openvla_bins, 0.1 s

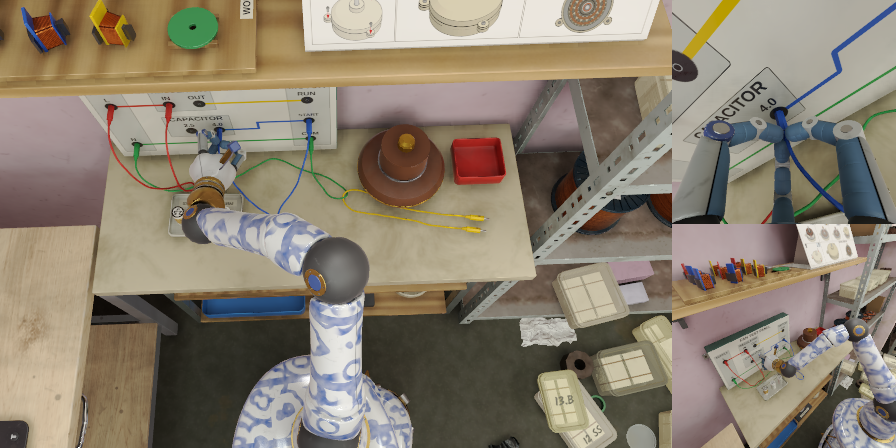R -252 -177 1170, -4 -70 71, 40 64 66, 5, tips 0 -10 130, 9 5 131, -10 4 132. Base. Camera 1129, -1 -36 -93

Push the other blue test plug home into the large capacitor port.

129 134 120 128 128 128 37 128 128 128 128 128 128 128 128 128 128 128 128
